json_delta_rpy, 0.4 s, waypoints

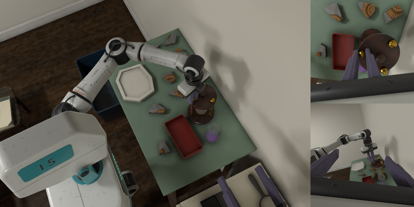R 480 -213 449, 4 100 -7, 92 -7 -38, 128. L 532 190 185, 0 0 -100, 95 33 0, 18. Base. Camera 235 -337 1370, 11 43 -89, 91 -40 -8

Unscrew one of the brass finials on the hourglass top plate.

{"right": {"position": {"x": 0.1, "y": 0.1, "z": -0.1}}, "left": {"position": {"x": 0.1, "y": 0.0, "z": -1.0}, "rotation": {"roll": 0.0, "pitch": 0.0, "yaw": -0.3}, "grip": 0.26}, "base": {"forward": 0.2, "left": 0.0, "turn_left": 0.0}}
